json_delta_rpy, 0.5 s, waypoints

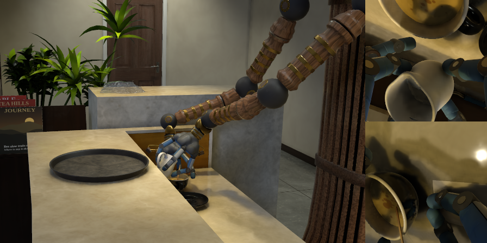R 573 -388 28, 4 50 -87, -75 -55 -35, 103, tips 0 -108 178, 15 0 179, 0 15 179, -102 0 179. L 644 -275 130, 68 -6 -73, -67 37 -65, 66, tips 0 45 178, 42 0 178, -1 -41 178, -46 -1 178. Camera 1177 1543 721, -31 -93 -20, -95 31 2

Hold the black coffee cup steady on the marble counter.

{"right": {"position": {"x": 0.0, "y": 0.2, "z": 0.1}, "grip": 0.43, "thumb": {"thumb_x": 0.0, "thumb_y": 20.4, "thumb_z": 1.1}, "index": {"index_x": -0.3, "index_y": 0.0, "index_z": -0.2}, "middle": {"middle_x": 0.0, "middle_y": -0.4, "middle_z": -0.2}, "ring": {"ring_x": 14.8, "ring_y": 0.0, "ring_z": 2.3}}, "left": {"position": {"x": -0.3, "y": -0.1, "z": 0.9}, "rotation": {"roll": 0.0, "pitch": -0.1, "yaw": 0.0}, "grip": 0.26, "thumb": {"thumb_x": 0.0, "thumb_y": -19.6, "thumb_z": -7.5}, "index": {"index_x": -28.0, "index_y": -5.0, "index_z": -12.0}, "middle": {"middle_x": 3.0, "middle_y": 27.0, "middle_z": -12.0}, "ring": {"ring_x": 31.0, "ring_y": 1.0, "ring_z": -14.0}}}
